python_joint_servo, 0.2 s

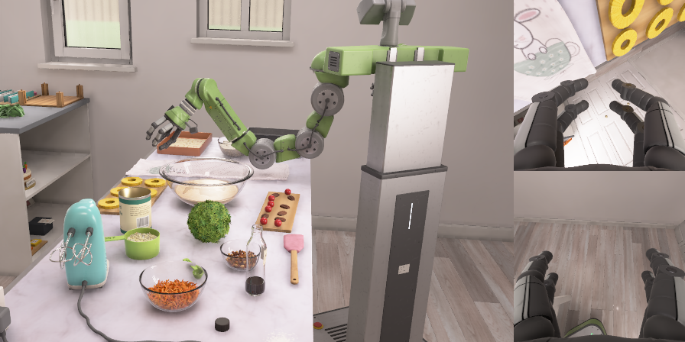R joints 25 -17 96 81 116 153 -154, 481 -379 1150, 64 -30 -71, -42 -91 0, 126, tips 18 -74 147, 18 74 147, -18 74 147, -18 -74 147. L joints 58 17 42 83 120 125 16, 333 735 1036, 11 68 -72, -64 60 48, 32, tips 18 25 147, 18 -24 147, -18 -24 147, -18 24 147. Torso joints 627. Base. Camera -1472 1184 1519, 86 -40 -30, -42 -91 3
right.servo_j([0.429, -0.304, 1.673, 1.418, 2.016, 2.671, -2.696])
right.gripper.move(0.126)
right.move_thumb(0.018, -0.074, 0.147)
right.move_index(0.018, 0.074, 0.147)
right.move_middle(-0.018, 0.074, 0.147)
right.move_ring(-0.018, -0.074, 0.147)
left.servo_j([1.020, 0.304, 0.740, 1.441, 2.101, 2.185, 0.286])
left.gripper.move(0.032)
left.move_thumb(0.018, 0.025, 0.147)
left.move_index(0.018, -0.024, 0.147)
left.move_middle(-0.018, -0.024, 0.147)
left.move_ring(-0.018, 0.024, 0.147)
torso.move(0.627)
base.move(0.000, 0.000, 0.000)

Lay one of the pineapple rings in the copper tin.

right.servo_j([0.429, -0.304, 1.672, 1.419, 2.015, 2.671, -2.693])
left.servo_j([1.097, 0.387, 0.629, 1.414, 2.157, 2.102, 0.572])
left.gripper.move(0.033)
